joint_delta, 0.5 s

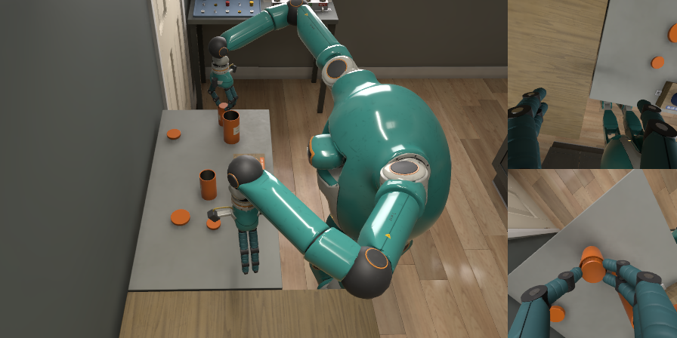R joints 66 101 -65 105 102 -76 -117, 386 -468 90, -2 2 -100, -73 68 3, 27, tips 0 -22 145, 12 22 147, -12 22 147. L joints 94 77 -61 111 -74 100 -33, 420 255 228, 0 0 -100, 0 -100 0, 126, tips 0 75 145, 12 -74 147, -12 -74 147. Torso joints 472. Base. Camera 521 887 1119, -13 -69 -71, -98 17 1

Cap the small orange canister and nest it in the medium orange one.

R500500500500499500500511t500493500i500506500m500507500 B500500500
